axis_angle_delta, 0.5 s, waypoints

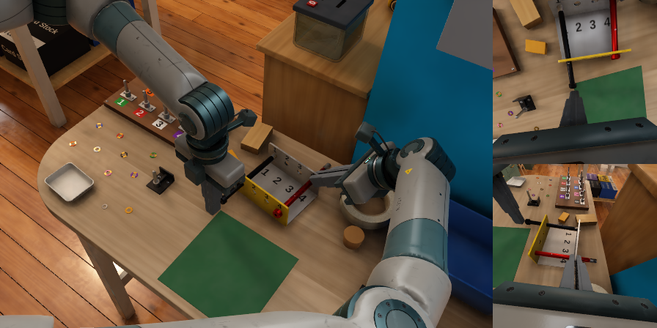R 726 -191 54, -1 68 -73, 100 1 0, 4. L 535 -79 43, 0 1 -100, 1 -100 -1, 0. Camera 206 -481 799, 46 44 -77, 69 -72 1

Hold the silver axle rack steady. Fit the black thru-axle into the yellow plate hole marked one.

right position: 0.0 0.0 0.1; rotation: 0.85 0.51 -0.12 0.2; gripper: 0.0
left position: 6.4 0.1 0.0; gripper: 0.0
